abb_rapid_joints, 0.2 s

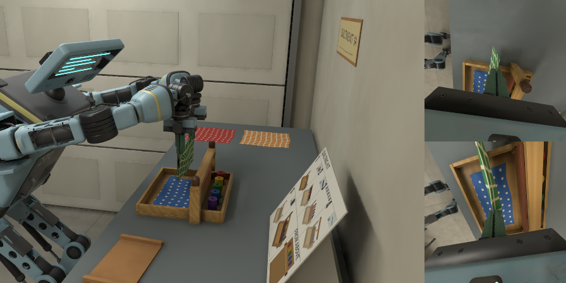R joints 138 2 -87 55 99 -100 -33, 608 -10 170, 1 0 -100, 100 -5 1, 2. L joints 136 24 -86 69 -83 103 133, 620 167 171, 2 1 -100, 100 -5 2, 2. Torso joints 302. Base. Camera 873 -1337 662, -11 94 -32, 99 12 3
T_ROB_R: MoveAbsJ [137.7,2.4,-87.3,54.9,99.4,-100.2,-33.5], vmax, fine, tool0;
T_ROB_R: g_MoveTo 1.9;
T_ROB_L: MoveAbsJ [136.3,24.1,-85.7,69.2,-83.5,102.5,133.4], vmax, fine, tool0;
T_ROB_L: g_MoveTo 1.8;
Set_torso [301.8];
Set_base [0.0,0.0,0.0];

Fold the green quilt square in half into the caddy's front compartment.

T_ROB_R: MoveAbsJ [137.9,7.2,-87.5,61.7,96.8,-97.7,-33.0], vmax, fine, tool0;
T_ROB_L: MoveAbsJ [136.6,22.9,-85.7,71.2,-85.8,99.4,137.1], vmax, fine, tool0;
T_ROB_L: g_MoveTo 1.0;
Set_base [0.0,0.1,0.0];
